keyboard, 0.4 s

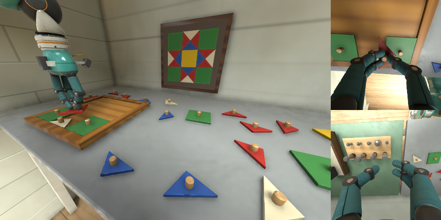R 606 -88 -86, -1 100 -2, -90 0 44, 28, tips 0 -23 145, 12 22 147, -12 22 147. L -281 123 322, 0 100 0, 91 0 -42, 4, tips 0 11 146, 12 -10 147, -12 -10 147. Base. Camera 207, 0 41 91, 100 0 0

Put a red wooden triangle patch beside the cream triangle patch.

L> a58 f12 w29 q1 x4
